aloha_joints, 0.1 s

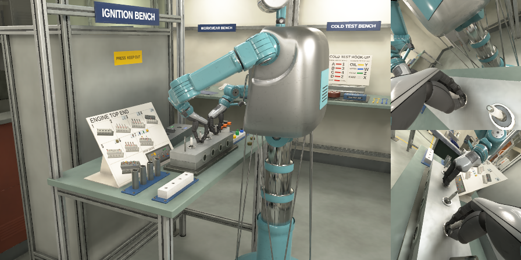R joints 26 42 -56 114 41 -55 2, 365 -111 106, -1 -1 -100, 58 81 -1, 5, tips 13 36 124, 24 59 125, 6 54 124. L joints 62 26 -88 81 102 -66 -83, 364 64 106, 0 0 -100, 62 79 0, 6, tips 16 -36 124, 24 -56 125, 6 -58 125. Torso joints 450. Base. Camera -394 1513 572, 46 -85 -25, -88 -48 0
[1.074, 0.458, -1.535, 1.419, 1.783, -1.153, -1.454, 0.06, 0.016, -0.036, 0.124, 0.024, -0.056, 0.125, 0.006, -0.058, 0.125, 0.459, 0.727, -0.972, 1.982, 0.723, -0.962, 0.040, 0.05, 0.013, 0.036, 0.124, 0.024, 0.059, 0.125, 0.006, 0.054, 0.124, 0.450, 0.000, 0.000, 0.000]

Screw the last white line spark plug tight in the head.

[1.121, 0.287, -1.568, 1.213, 1.806, -1.442, -1.872, 0.00, 0.016, -0.047, 0.121, 0.023, -0.052, 0.124, 0.006, -0.053, 0.123, 0.267, 0.593, -0.859, 2.086, 0.229, -1.187, 0.562, 0.00, 0.016, 0.046, 0.121, 0.023, 0.054, 0.124, 0.006, 0.053, 0.123, 0.450, 0.000, 0.000, 0.000]
